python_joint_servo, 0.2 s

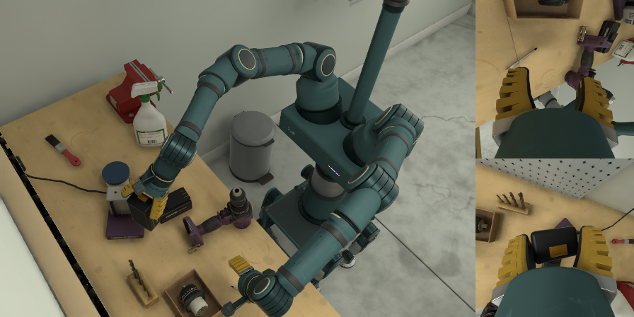R joints -5 63 36 48 -77 65 15, 800 -42 238, 56 -13 -82, 32 -88 35, 64. L joints 16 58 7 49 10 82 -20, 685 238 127, -9 -60 -79, -10 -79 61, 65. Torso joints 223. Camera 998 564 1234, -39 -46 -80, -79 61 3
right.servo_j([-0.083, 1.093, 0.635, 0.836, -1.348, 1.131, 0.267])
right.gripper.move(0.064)
left.servo_j([0.280, 1.005, 0.128, 0.859, 0.170, 1.437, -0.352])
left.gripper.move(0.065)
torso.move(0.223)

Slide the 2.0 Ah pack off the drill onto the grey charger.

right.servo_j([0.002, 1.086, 0.701, 0.839, -1.307, 1.018, -0.014])
right.gripper.move(0.055)
left.servo_j([0.280, 1.004, 0.128, 0.862, 0.169, 1.435, -0.352])
left.gripper.move(0.063)
